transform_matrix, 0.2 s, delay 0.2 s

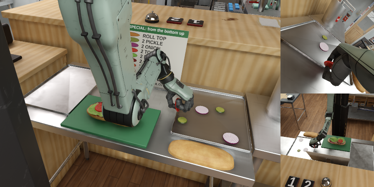R 577 117 16, 0 0 -100, 46 -89 0, 0, tips 22 40 129, 25 63 131, 8 53 85, -13 49 75. Base. Camera -118 -299 609, 61 58 -54, 70 -71 4
matrix: 0.889 0.458 -0.004 0.577 0.458 -0.889 -0.002 0.117 -0.004 0.000 -1.000 0.016; gripper: 0.000; thumb: 0.022 0.040 0.129; index: 0.025 0.063 0.131; middle: 0.008 0.053 0.085; ring: -0.013 0.049 0.075
base: 0.000 0.000 0.000

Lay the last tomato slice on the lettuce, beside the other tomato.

matrix: 0.828 0.561 -0.002 0.574 0.561 -0.828 -0.002 0.119 -0.003 0.001 -1.000 0.047; thumb: 0.022 0.043 0.129; index: 0.025 0.061 0.130
